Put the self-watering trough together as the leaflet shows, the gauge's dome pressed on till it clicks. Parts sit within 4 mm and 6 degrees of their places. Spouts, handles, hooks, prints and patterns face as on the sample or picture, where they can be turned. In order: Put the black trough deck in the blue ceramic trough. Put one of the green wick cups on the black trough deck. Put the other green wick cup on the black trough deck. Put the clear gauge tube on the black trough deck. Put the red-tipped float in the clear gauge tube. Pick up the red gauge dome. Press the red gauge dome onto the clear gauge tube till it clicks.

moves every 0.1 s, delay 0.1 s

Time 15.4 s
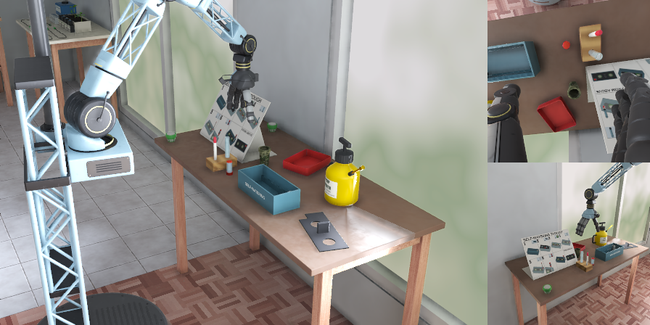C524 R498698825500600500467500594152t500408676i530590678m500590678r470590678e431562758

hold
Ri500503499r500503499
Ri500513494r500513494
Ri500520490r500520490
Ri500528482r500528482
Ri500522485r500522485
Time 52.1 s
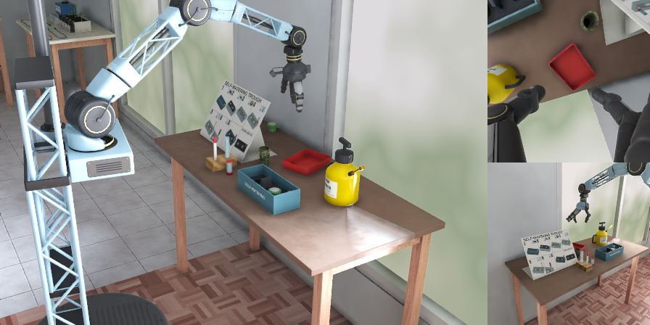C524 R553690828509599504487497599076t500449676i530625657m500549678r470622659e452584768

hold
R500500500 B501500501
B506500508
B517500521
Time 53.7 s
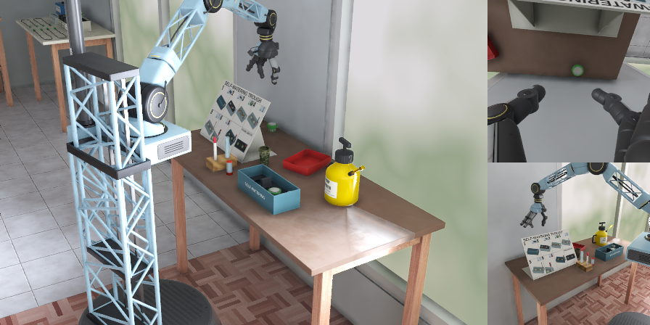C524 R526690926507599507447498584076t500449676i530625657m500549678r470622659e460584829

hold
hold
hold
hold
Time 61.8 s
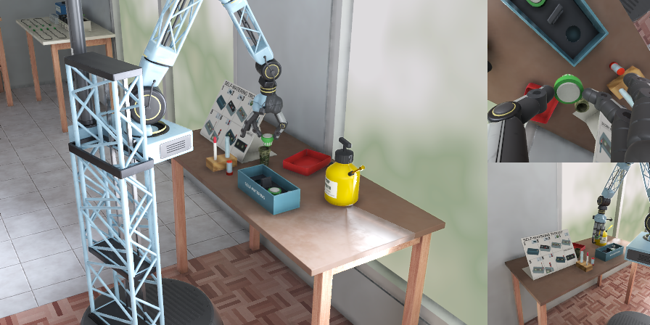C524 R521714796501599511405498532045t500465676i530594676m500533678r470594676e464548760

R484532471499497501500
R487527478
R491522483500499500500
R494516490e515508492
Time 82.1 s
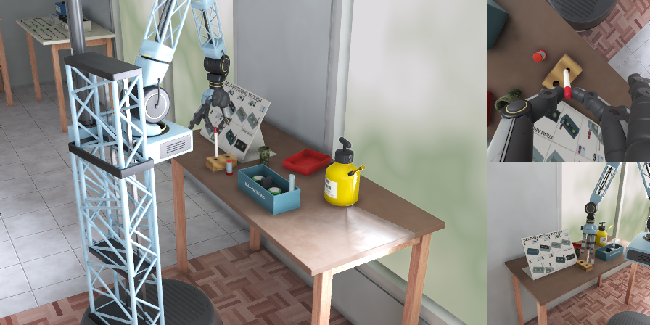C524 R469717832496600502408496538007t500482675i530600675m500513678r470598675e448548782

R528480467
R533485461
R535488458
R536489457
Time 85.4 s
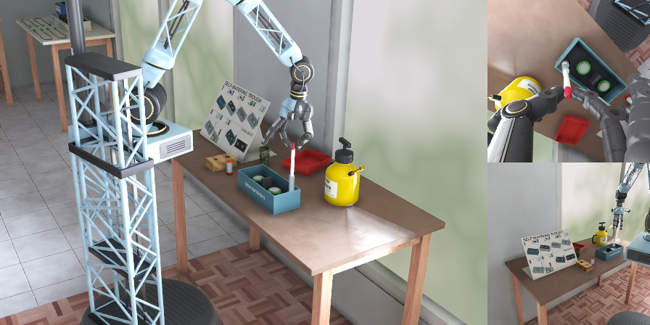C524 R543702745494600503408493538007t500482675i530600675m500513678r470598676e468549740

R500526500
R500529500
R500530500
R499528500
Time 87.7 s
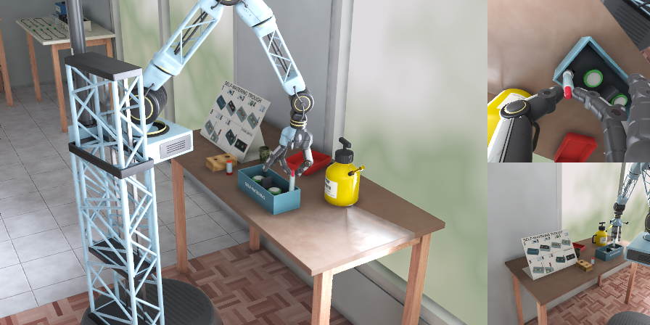C524 R544728744494600503408493538012t500480676i530600675m500515678r470592679e486561737

R498479502t500488500i500518488m500512500r500529481
R496476505500499500500t500488500i500514490m500512500r500521485
R489481513500497500500t500488500i500512491m500511500r500513490
R482490522500496500500m500509500r500505496
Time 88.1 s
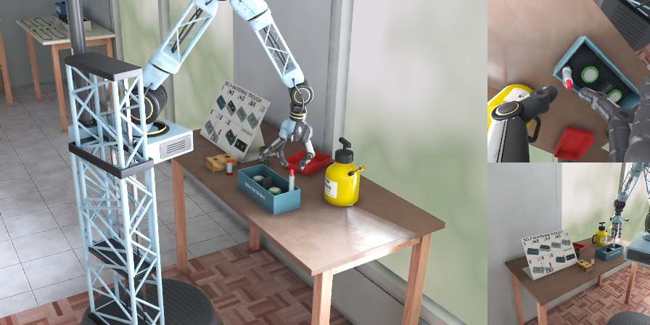C524 R543720745494600503407493537037t500468676i530617664m500529678r470615666e480556738

R474500532500493500500t500495500i500505495m500506500r500505496
R468507538500489500500
R465512541500487500500r500505496
R465513542500487500500r500505495
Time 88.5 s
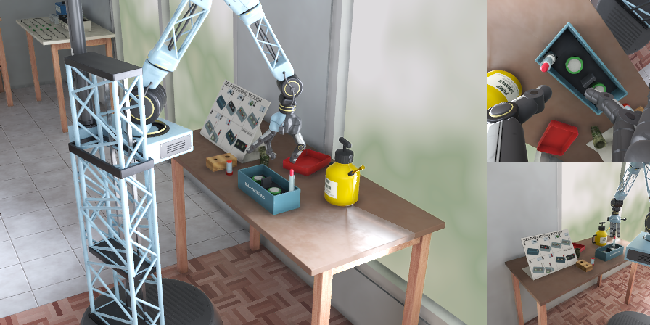C524 R533719758494600502404494527054t500460676i530623658m500537678r470620662e474553743

R465514542500487500500r500504496
R465514541500487500500i500501500r500504496
R465514542500487500500
R465514542500487500500e499502531
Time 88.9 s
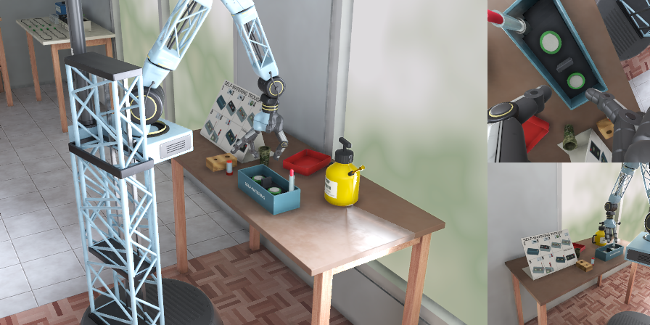C524 R518725776495600501400495508055t500460676i530625657m500538678r470621661e474553752

R465514542500487499500
R465514542500487500500
R465514541500487500500
R466514540500487500500
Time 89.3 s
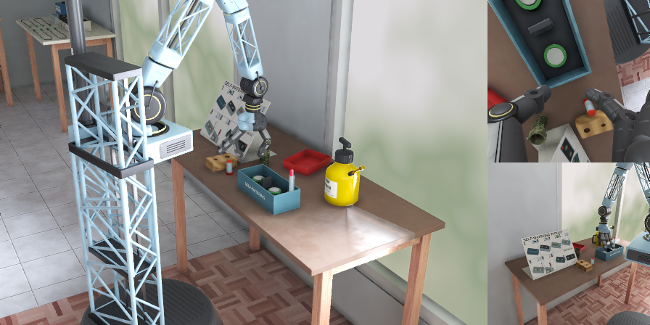C524 R503731794495600499401495489055t500460676i530625657m500538678r470621660e473554766

R467514539501488500500
R470514536501490500500
R476514529501493500500
R482513521500496500500
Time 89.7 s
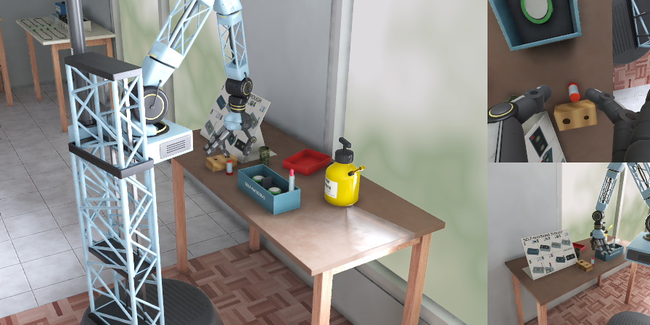C524 R489737810496600498404496472055t500460676i530625657m500538678r470621660e471558782

R489512512500498500500
R495509506
R499505502
hold
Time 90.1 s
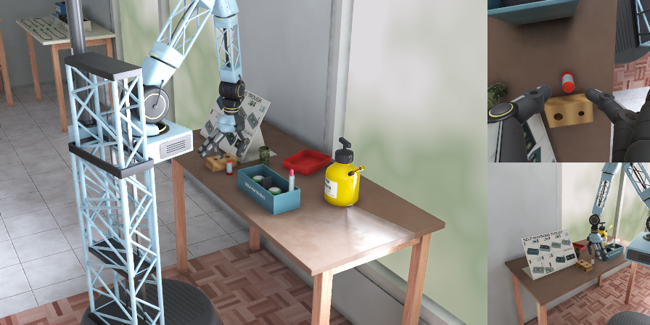C524 R484742817496600498405496468055t500460676i530625657m500538678r470621660e471561791

R500500500
hold
R500501500t500502500m500498500r500504496
R499506500t500505500m500495500
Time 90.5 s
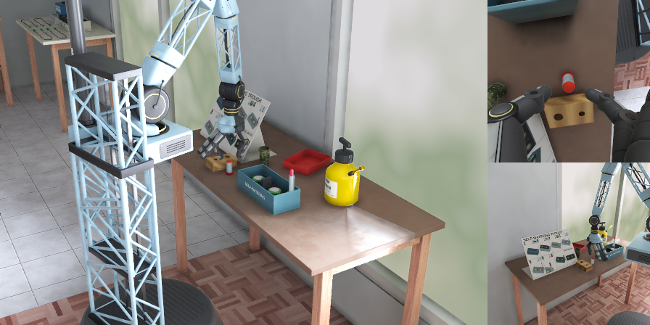C524 R484742817496600498405496468055t500460676i530625657m500538678r470621660e471562791

R498513501501500501500
R498520501t500505500m500495500r500504496
R500524500t500505500m500495500
R500525500t500505500m500495500
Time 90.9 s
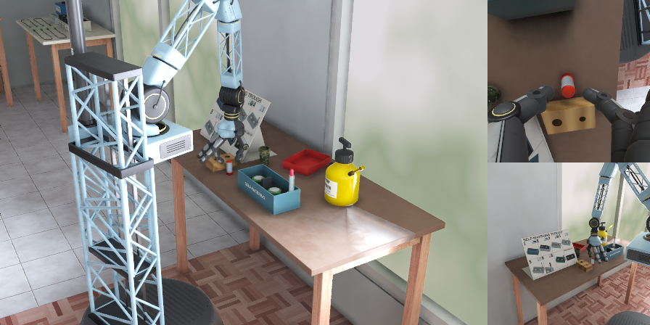C524 R483749817495600499406495468045t500465676i530625657m500532678r470620661e475565794

R500523500t500505500m500495500
R500518500500500499500t500505500m500495500
R500512500t500505500m500495500
Rt500505500m500495500
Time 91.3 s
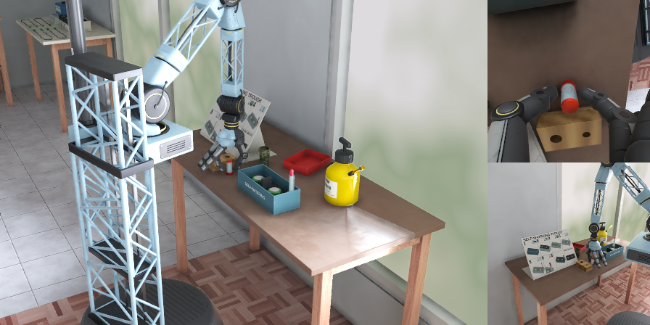C524 R483758817496600499406496468033t500470676i530625657m500527678r470620661e479573802

R500501500t500505500m500495500
Rt500505500m500495500
Rt500505500m500495500
Rt500505500m500495500
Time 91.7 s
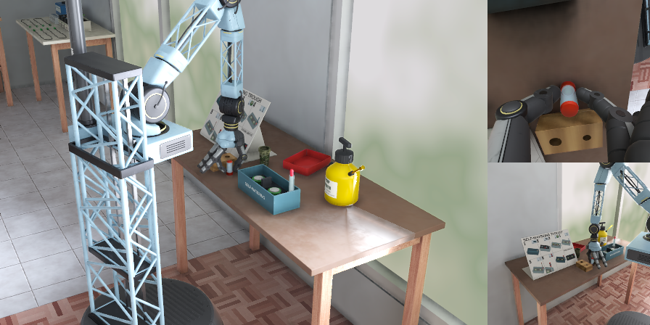C524 R483759817496600499406496467022t500475676i530625657m500521678r470620661e479575804

Rt500504499m500493498r500504496
Rt500512495i500496503m500481492r500501499
Rt500519491i500493506m500469484r500498502
Rt500522490i500490508m500467483r500495504
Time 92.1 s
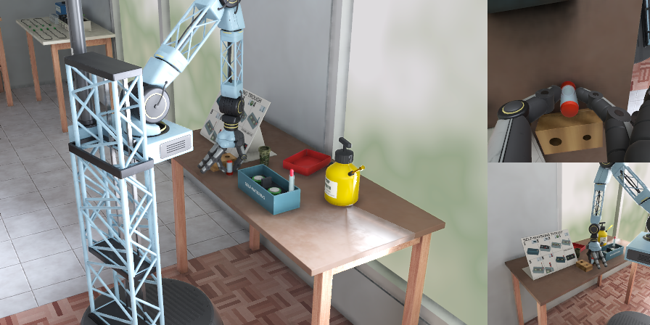C524 R483759817496600499406496467018t500478676i530622660m500519678r470618662e479574804

Rt500522491i500492506m500466483r500494505
Ri500494504r500493505
Ri500498502r500494504
R500499500
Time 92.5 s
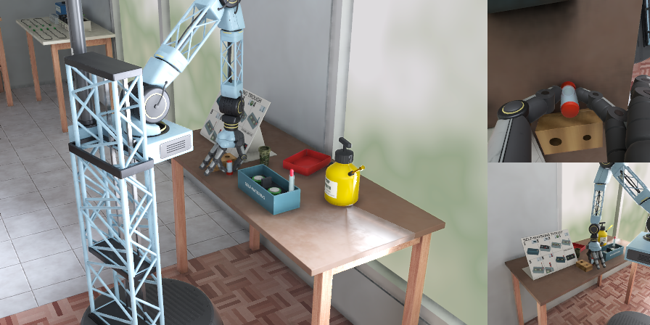C524 R483759817496600499406496467017t500478675i530607671m500519677r470610669e479574804

R500494499
R501487499i500499500r500502498
R503479496500501500500i500497502
R506474493500502500500i500496502e490478475
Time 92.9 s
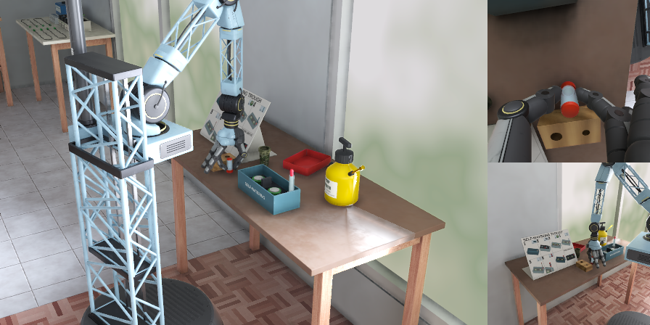C524 R483755817496600499406496468017t500478675i530607670m500519677r470603673e478572802

R510472489500504500500i500495503
R512473485500505500500i500497501
R516474480500507500500i500497502
R520474475500509500500i500497501
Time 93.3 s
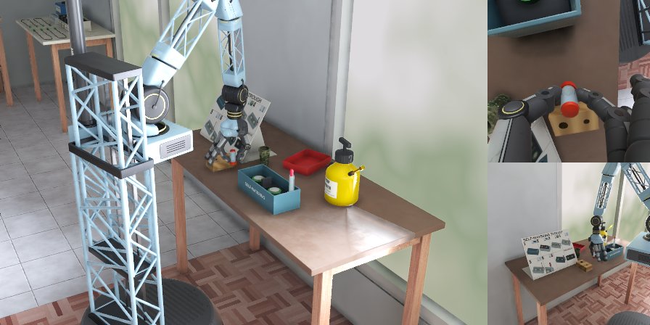C524 R488743812497600499404497473017t500478675i530603673m500519677r470602674e474563790

R525475470500510501500i500496502
R529476466500511501500
R531478464500511500500i500497501
R531480463500511500500
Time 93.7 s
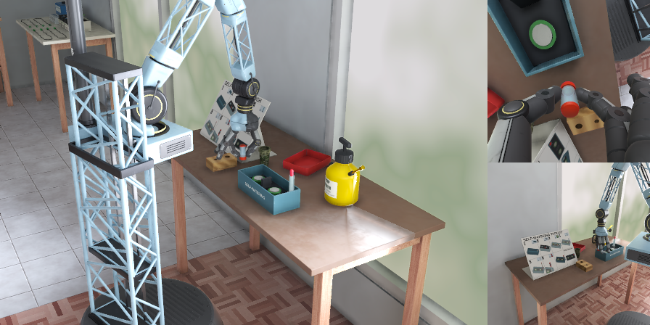C524 R499732798496600500401496489017t500478675i530599675m500519677r470602674e473556771

R532482461500512500500i500497501
R533484461500512500500e496494474
R532485461500511500500
R532485462499511500500
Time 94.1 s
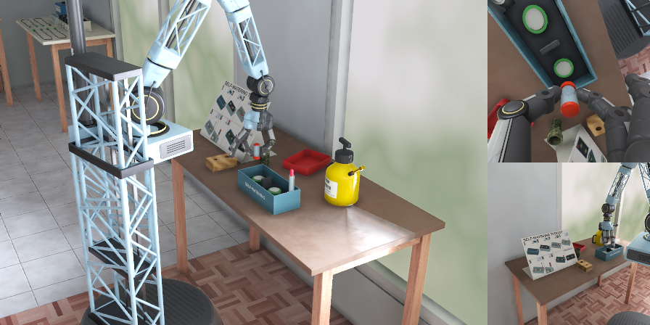C524 R513725782496600501400496506017t500478675i530596676m500519677r470602674e472552757

R533486460499512500500
R533486460500512500500
R533485461500511500500
R533485462499511499500
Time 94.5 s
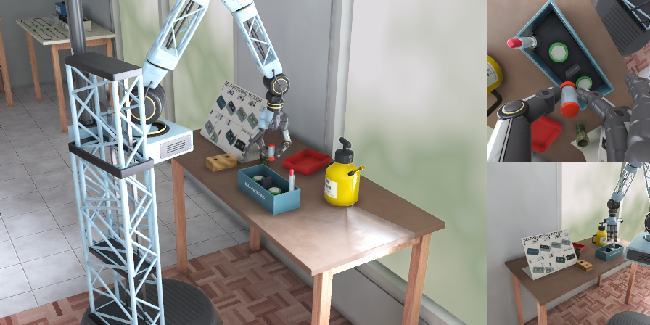C524 R527719765496600502403495523017t500478675i530596676m500519677r470602674e471551747

R530487464499510499500
R527490468500508500500
R523494472500506500500
R518499478
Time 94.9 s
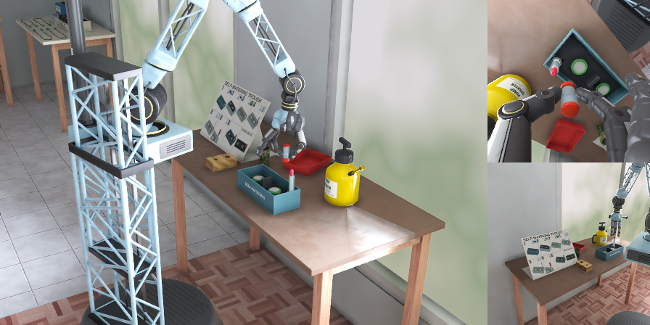C524 R539713750496600503407495536017t500478675i530596676m500519677r470602674e472552740

R511503487
R506505494
R502504498
R500501500500501500500
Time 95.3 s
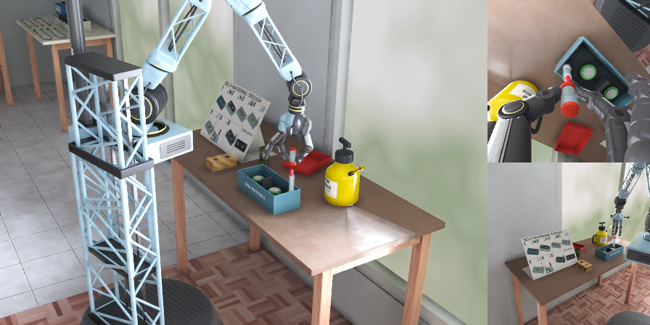C524 R543715745496600503407495537017t500479675i530596676m500519677r470602674e475554737

hold
R500500500
R500501500
R500504500
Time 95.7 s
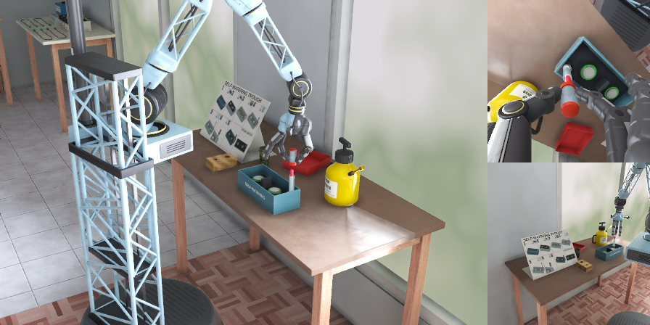C524 R543715745496600503408495538017t500479675i530596676m500519677r470602674e476554737

R500508499501500500500
R500513499502500500500
R500515499e511507498
R500516499e512507501
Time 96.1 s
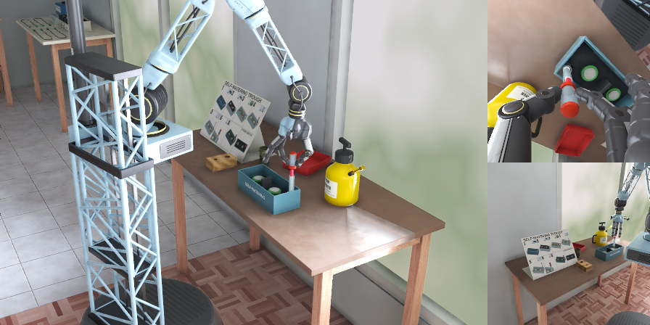C524 R543719744496600504408495538017t500479675i530596676m500519677r470602674e478555735

R500516500
R500515500
R499514500
R499510500
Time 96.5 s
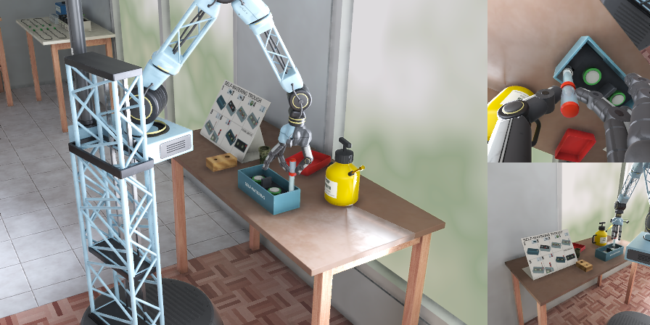C524 R543726744496600504408494538017t500479675i530596676m500519677r470602674e483559736

R500506500
hold
hold
hold
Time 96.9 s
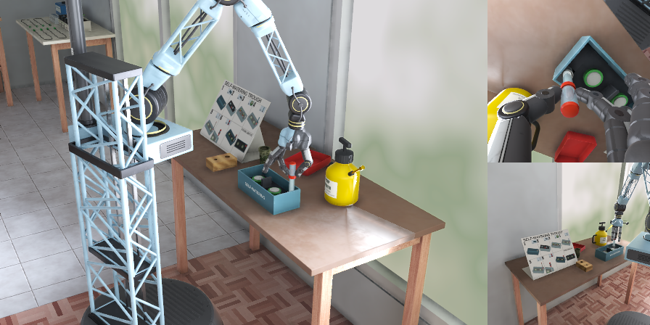C524 R544728744496600504408495538017t500479675i530596676m500519677r470602674e486560735

R500500500
R500503500
R500505500
R500506500
R500507500
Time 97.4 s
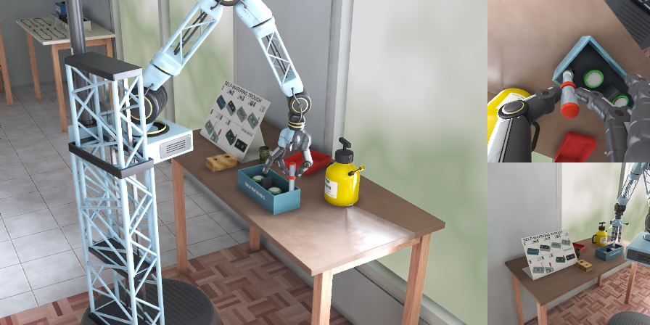C524 R544729744496600504408495538017t500479675i530596676m500519677r470602674e486561735

R500509500
R500511500
R500512500e508508493
R500514500e509509491
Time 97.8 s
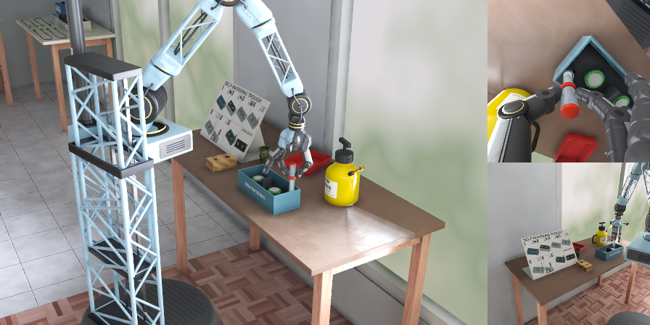C524 R544729744496600504408495538017t500479675i530596676m500519677r470602674e487561735

R499516499
R500500500
hold
R500503500
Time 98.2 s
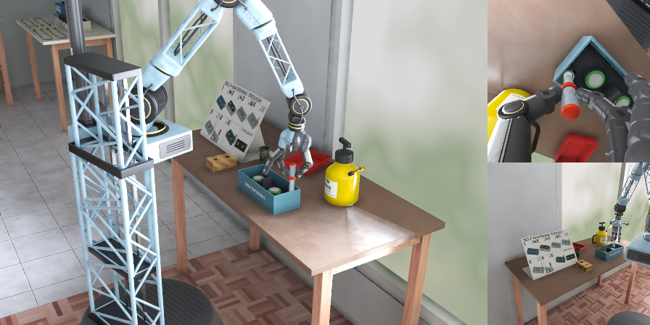C524 R544729744496600504408495538017t500479675i530596676m500520677r470602674e487561733

hold
hold
hold
hold
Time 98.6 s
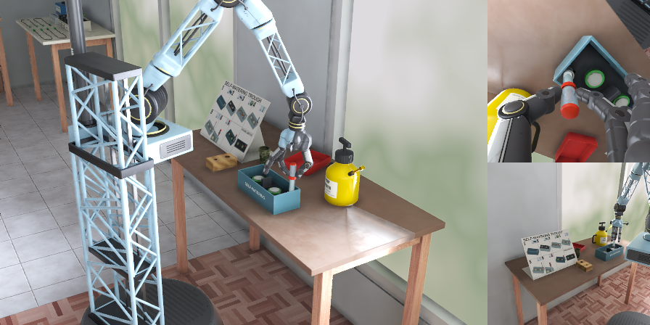C524 R544729744496600504408495538017t500479675i530596676m500519677r470602674e487562733

R499502500t500516494i500499500m500474490r500505497
R499501500t500506498m500491497r500502499
Rt500499500i500501500m500499500r500501500
Ri500501500m500500499
R500501500t500499500m500500499
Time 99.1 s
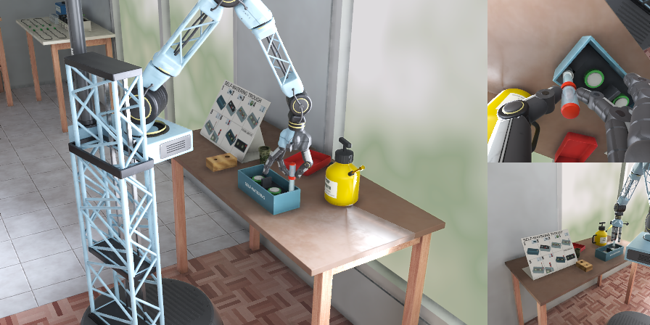C524 R544729744496600504408495538020t500478675i530596676m500521677r470603674e487561733

R500499500t500499500r500499501
R500494500t500496500i500505497m500502500r500503498
R500487500t500491501i500513493m500507501r500510494
R500479500t500486501i500518489m500512501r500513491
R500474500t500487501i500519488m500513501r500518487
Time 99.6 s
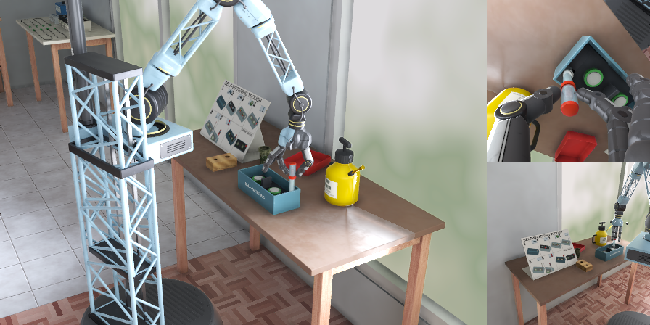C524 R544727744496600504408495538026t500474675i530601673m500524677r470603673e485560733

R500472499t500487500i500515490m500512500
R498472499t500488500i500511492m500512500r500507495
R492469499t500488500i500506495m500512500r500505495
R485467499t500488500m500512500r500505495
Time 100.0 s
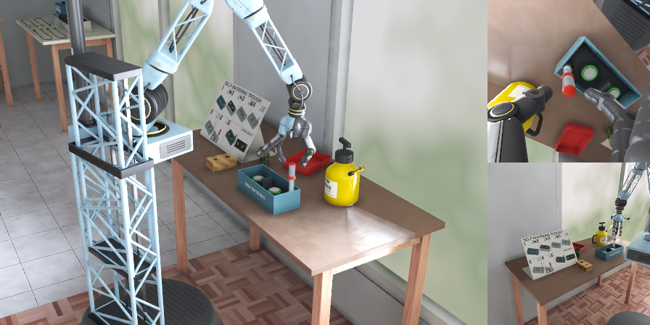C524 R543715744496600504408495538056t500460676i530622660m500538678r470619662e476554733

R478467499t500491500
R475469498i500501499
R477475498
R481482498
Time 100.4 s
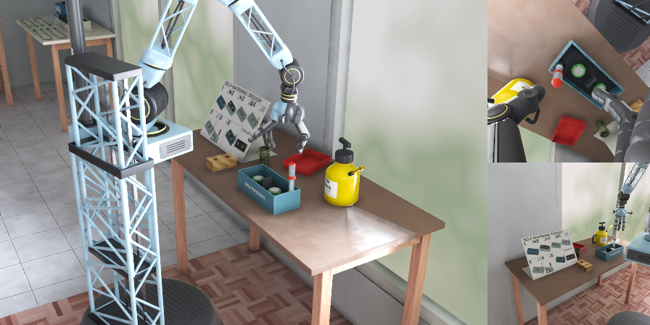C524 R535702744497600504408495538078t500449676i530624658m500550678r470624657e460546735

R487493499
R492500500i500502498
R496503500
hold
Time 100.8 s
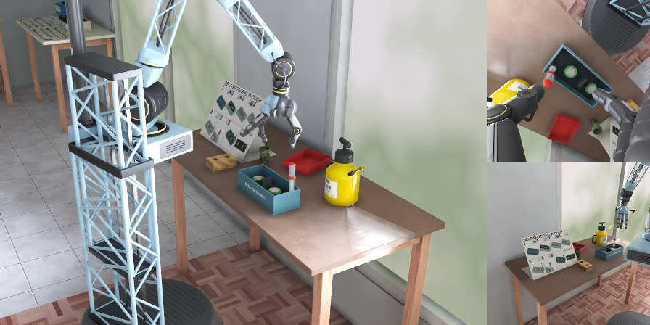C524 R529697743496600504408495538079t500448676i530623659m500550678r470624657e453543736

hold
hold
hold
hold
